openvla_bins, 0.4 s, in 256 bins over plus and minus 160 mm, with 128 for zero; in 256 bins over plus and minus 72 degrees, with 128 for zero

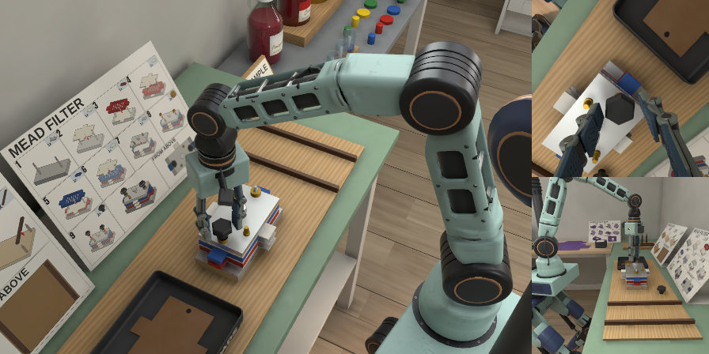R -84 90 1140, -1 69 72, -88 33 -33, 52. Base. Camera 1824, 1 -69 -73

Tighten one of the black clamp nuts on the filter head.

128 127 128 129 66 63 96 128 128 128
